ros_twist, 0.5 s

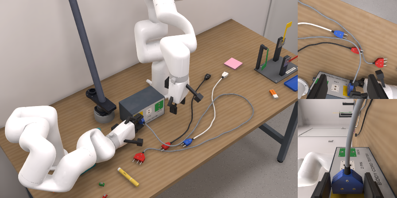R 200 47 876, -6 100 0, 0 0 -100, 52. L 367 126 1052, 1 0 -100, 26 -97 1, 62. Camera 1166 -759 2190, -54 49 -68, 68 73 -1

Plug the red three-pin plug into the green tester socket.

right_twist: {linear: {x: 0.055, y: -0.069, z: 0.006}, angular: {x: 0.00, y: 0.00, z: -0.01}}
right_gripper: {position: 0.052}
left_twist: {linear: {x: -0.023, y: -0.081, z: -0.037}, angular: {x: 0.00, y: 0.00, z: 0.56}}
left_gripper: {position: 0.062}
